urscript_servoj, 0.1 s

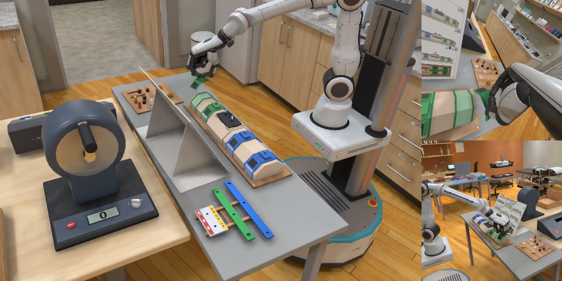R joints 35 -1 114 -5 30 -9, 551 -304 125, 7 -1 -100, 82 -57 7, 0, tips 24 54 154, 26 75 157, 10 64 89, -14 60 80, -31 59 73. Torso joints 321. Base. Camera 1107 1013 825, -34 -73 -59, -91 41 2
servoj([0.6032, -0.0122, 1.9957, -0.0861, 0.5166, -0.1526])
rq_move(255)
set_thumb([0.024, 0.054, 0.154])
set_index([0.026, 0.075, 0.157])
set_middle([0.010, 0.064, 0.089])
set_ring([-0.014, 0.060, 0.080])
set_little([-0.031, 0.059, 0.073])
set_torso([0.321])
set_base([0.000, 0.000, 0.0000])

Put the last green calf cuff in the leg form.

servoj([0.5130, -0.0457, 2.0530, -0.3789, 0.4958, 0.2747])
set_thumb([0.025, 0.060, 0.152])
set_index([0.028, 0.069, 0.153])
set_ring([-0.015, 0.060, 0.079])
set_little([-0.030, 0.059, 0.073])
set_base([0.000, 0.000, 0.0001])
